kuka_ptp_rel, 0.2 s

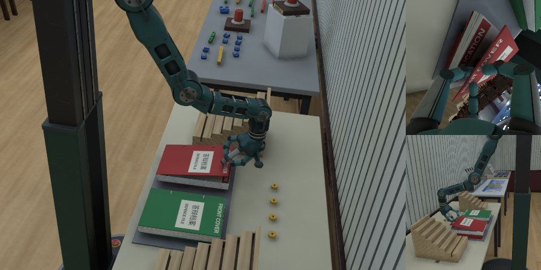R joints -20 21 56 0 -75 -161, 365 133 826, -63 -1 -78, -78 -1 63, 20, tips 0 -2 147, 23 13 136, -23 13 136. Torso joints 819. Base. Camera 445 -1264 1900, -10 82 -57, 99 16 6

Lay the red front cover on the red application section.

PTP_REL {A1 -0.33, A2 -0.47, A3 -0.46, A4 -0.59, A5 2.29, A6 0.46}
GRIP(24.5)
